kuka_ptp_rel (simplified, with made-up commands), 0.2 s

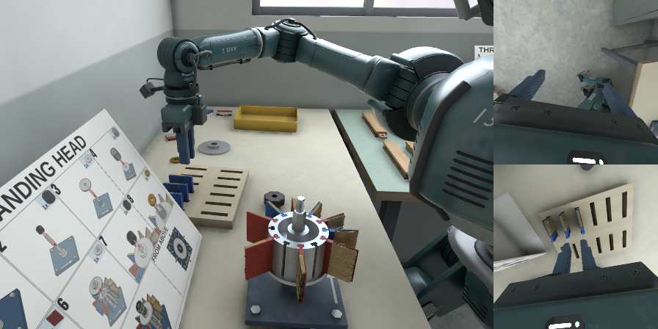R joints 110 45 -106 86 -76 90 -122, 516 -260 125, -1 0 -100, -32 -95 0, 19. L joints 140 25 66 116 50 70 94, -4 561 175, -1 0 -100, 84 -54 -1, 110. Torso joints 282. Base. Camera 472 428 449, -11 -88 -45, -99 12 0

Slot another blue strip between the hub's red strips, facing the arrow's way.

R: PTP_REL {A1 -2.77, A2 0.22, A3 -0.59, A4 -3.17, A5 -1.66, A6 -1.95, A7 -5.24}
